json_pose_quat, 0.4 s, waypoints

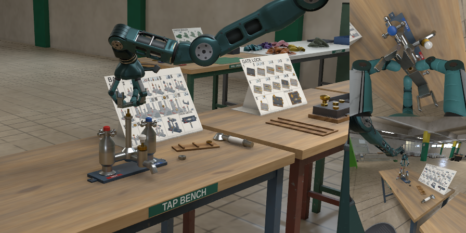R 625 87 1085, -2 0 -100, -18 98 0, 31, tips 0 -24 135, 22 13 136, -18 11 136. Base. Camera -235 1568 1465, 41 -88 -24, -90 -43 1
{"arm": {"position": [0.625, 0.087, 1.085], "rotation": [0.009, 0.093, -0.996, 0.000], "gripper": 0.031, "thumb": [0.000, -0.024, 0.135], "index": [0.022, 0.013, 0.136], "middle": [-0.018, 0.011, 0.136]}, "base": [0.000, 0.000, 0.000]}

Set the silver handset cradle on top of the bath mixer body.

{"arm": {"position": [0.630, 0.095, 1.079], "rotation": [0.001, 0.086, -0.996, 0.001], "gripper": 0.016, "thumb": [0.000, -0.023, 0.134], "index": [0.016, 0.009, 0.133], "middle": [-0.015, 0.009, 0.134]}}
